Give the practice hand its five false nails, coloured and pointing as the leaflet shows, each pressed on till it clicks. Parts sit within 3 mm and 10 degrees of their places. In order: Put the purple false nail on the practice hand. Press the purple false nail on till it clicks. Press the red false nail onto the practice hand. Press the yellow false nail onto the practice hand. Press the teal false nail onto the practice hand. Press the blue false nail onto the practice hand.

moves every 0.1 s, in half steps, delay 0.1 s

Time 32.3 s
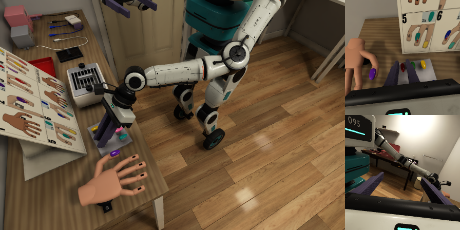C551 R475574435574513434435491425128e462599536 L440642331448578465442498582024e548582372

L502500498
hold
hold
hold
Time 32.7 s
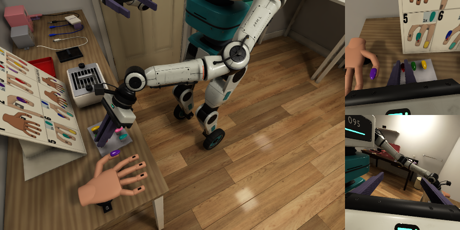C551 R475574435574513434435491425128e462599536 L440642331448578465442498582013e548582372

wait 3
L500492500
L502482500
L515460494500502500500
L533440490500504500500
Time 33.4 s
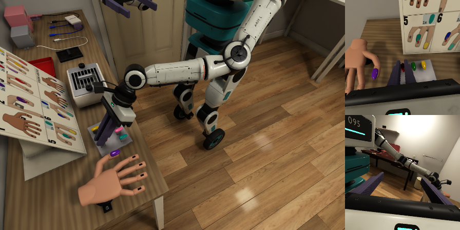C551 R475574436574512434435491425128e462599536 L442637331448578465443498582013e550581370

L560436480500506500500
L583446475500510500500
L599464469502512500500
L603480468502512500500
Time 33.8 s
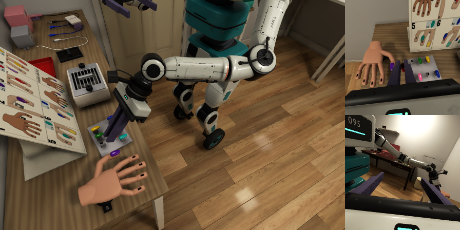C551 R475574435574512434435491425128e462599536 L461625324445578469449498586013e569578360

L601498468500510500500
L593512473500510500500
L570514479502508500500
L545508486
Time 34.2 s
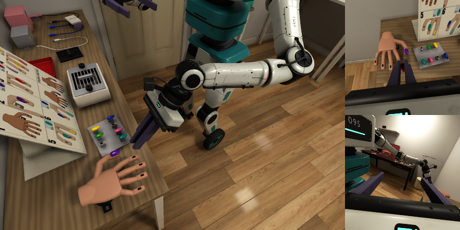C551 R475574435574512434435491425128e462599536 L477626319443577472454498589013e589576357

L521504493500502498500
hold
hold
hold
L487502494
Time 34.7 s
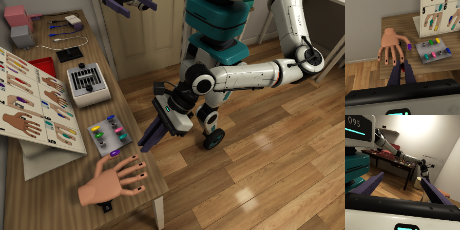C551 R475574435574512434435491425128e462599536 L480626318444578472455499589013e591575357

L474506487
L465510482
L465510482
L474512487
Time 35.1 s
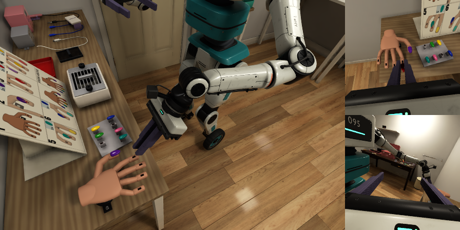C551 R475574435574513434435491425128e462599536 L474628316444578473455498589013e583577357

L485512490
L493514495
L498514500
L500516500
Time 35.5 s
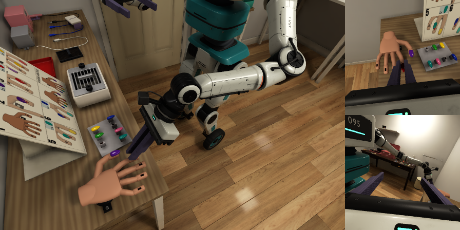C551 R475574435574513434435491425128e462599536 L471631314444578472455499589013e580578358

L500516500
L500526500
L500530500
L500530500
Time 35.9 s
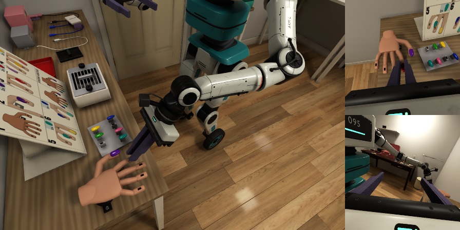C551 R475574436574513434435491425128e462599536 L471632314443577472455499589013e581579358

L500526500
L500514500
L498502500
L498500500
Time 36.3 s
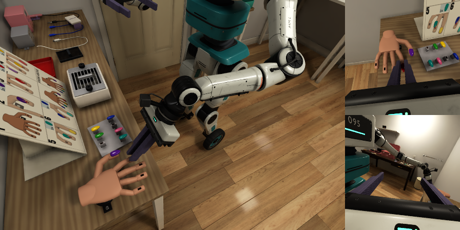C551 R475574436574512434435491425128e462599536 L472632314443577472455499589013e581578358

hold
hold
hold
L498498500500502502511
hold
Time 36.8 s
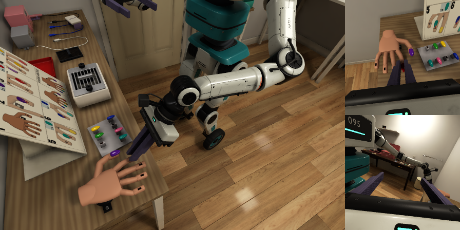C551 R475574435574513434435491425128e462599536 L472632314443578473455499589013e580578358

hold
hold
hold
hold
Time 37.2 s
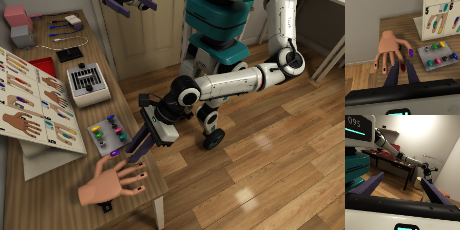C551 R475574435574513434435491425128e462599536 L471632314443577473455498589024e580578358

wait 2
L502494500
L500484500
L489474508500498500500
L476472519
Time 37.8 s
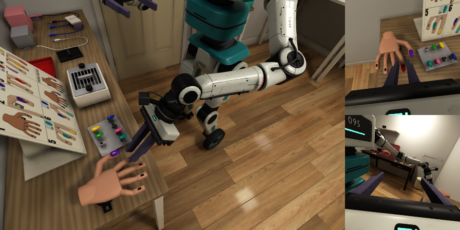C551 R475574435574513434435491425128e462599536 L471629315443577472455498589024e580577358

L455472538500496500500
L436474551500492500500
L422484565500490498500
L415494570500490498500
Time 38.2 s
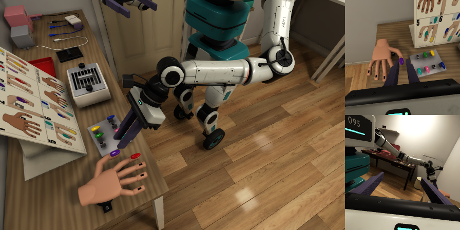C551 R475574435574513434435491425128e462599536 L455624327445578469450499586024e569578360

L413514572500492500500
L413530570500492502500
L418538567500492500500
L430536562500492500500
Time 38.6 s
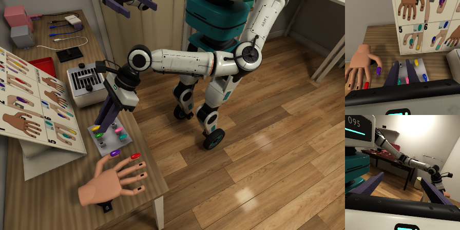C551 R475574435574513434435491425128e462599536 L439629341447578467445498584024e549580370

L450528545
L469518526498496502500
L485510510
L495504505500500500500
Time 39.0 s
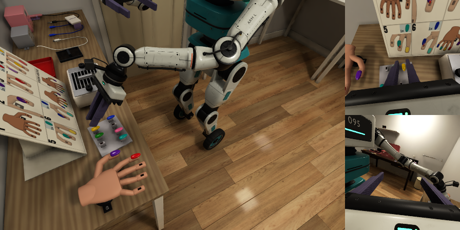C551 R475574435574513434435491425128e462599536 L431633347448578464442499582024e541580376

L500500500
hold
L500502498
L497512496
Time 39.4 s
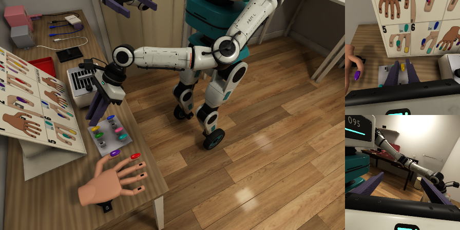C551 R475574436574513434435491425128e462599536 L431633347448578465442499582024e541580376

L495524493
L495530493
L494530497
L498524498
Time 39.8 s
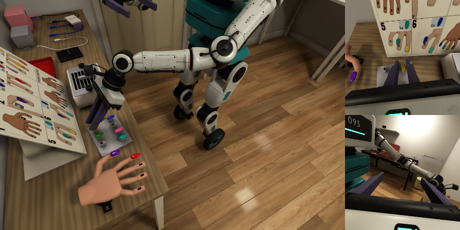C551 R475574435574513434435491425128e462599536 L430639346448578465442498582024e539581379

L500516500
L500508500
hold
hold
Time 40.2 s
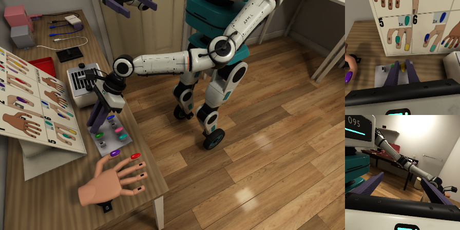C551 R475574435574513434435491425128e462599536 L430642346448578465443499582024e539582379

hold
L500500500500500500476
hold
hold
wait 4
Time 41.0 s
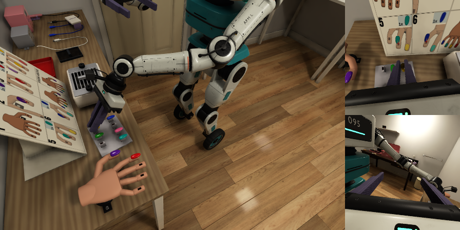C551 R475574435574513434435491425128e462599536 L430642346448578465443499582013e539582379

hold
L500492500
L502480498
L511458492
L524440485500502500500
L547436472500504500500
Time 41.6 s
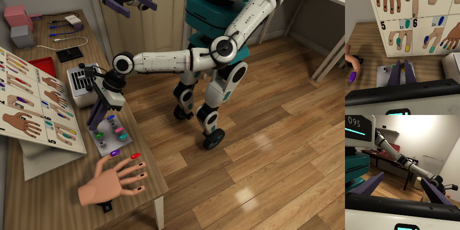C551 R475574436574512434435491425128e462599536 L432633344448578465443499582013e543580375

L567444459502506500500
L588458446502506500500
L599468438500508500500
L605484438500508498500
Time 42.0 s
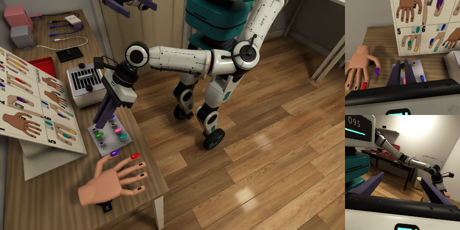C551 R475574435574512434435491425128e462599536 L447624335446577467446498584013e561579363

L607498437502508498500
L605510438502508500500
L603516438500508500500
L592518445500508500500
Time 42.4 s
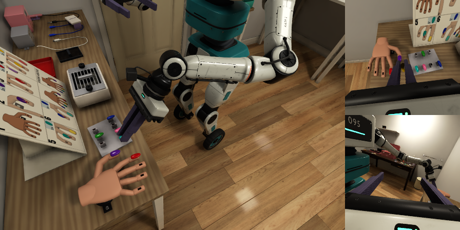C551 R475574435574512434435491425128e462599536 L473624320444578471452498588013e584576357

L577516455500506500500
L554512468500504500500
L534508479e526486497
L515504490
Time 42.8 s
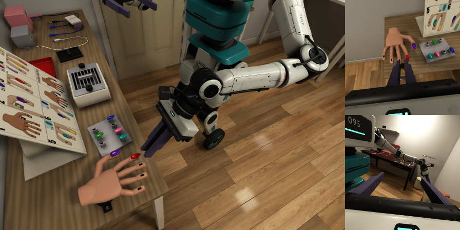C551 R475574435574512434435491425128e462599536 L485626313443578473455498589013e595573356

hold
hold
hold
L487502494
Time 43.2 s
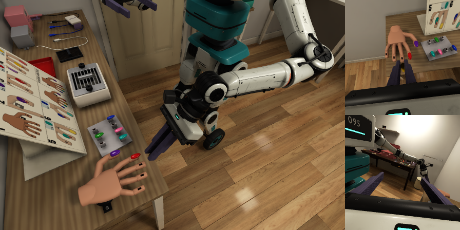C551 R475574435574513434435491425128e462599536 L486627312443578473455498589013e595573356

L474506487
L467508482
L467510482
L474512485
